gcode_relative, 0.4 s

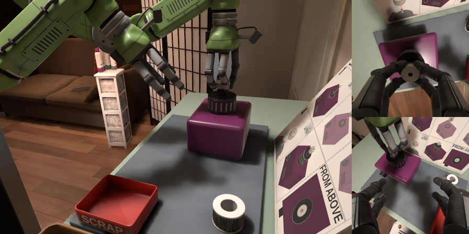R 539 131 228, 57 26 -78, 41 -91 0, 100, tips 18 -58 146, 18 57 147, -18 57 147, -18 -57 147. L 652 248 193, 0 1 -100, -32 -95 -1, 12, tips 19 14 146, 18 -14 146, -18 -12 146, -18 13 146. Base. Camera 705 -377 382, -26 87 -42, 96 27 -4

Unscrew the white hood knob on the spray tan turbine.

T1 G91 G1 X0.0 Y0.0 Z0.0 A0.0 B0.0 C0.0 S100.3
T2 G91 G1 X-0.5 Y-0.2 Z0.1 A0.0 B0.0 C0.2 S15.4
T2 M100 (thumb) 0.5 16.0 6.5
T2 M100 (index) -1.0 -26.2 11.6
T2 M100 (middle) -1.0 -25.1 11.4
T2 M100 (ring) -0.5 24.6 11.7
